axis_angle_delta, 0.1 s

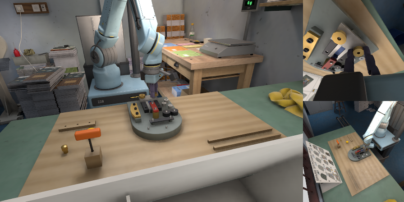R 419 181 76, 0 0 -100, -83 56 0, 22. Camera 1021 46 349, -88 19 -44, 23 97 -4

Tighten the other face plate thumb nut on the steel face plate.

position: -0.2 -0.3 0.0; rotation: 0.00 0.00 -1.00 16.1; gripper: 0.0
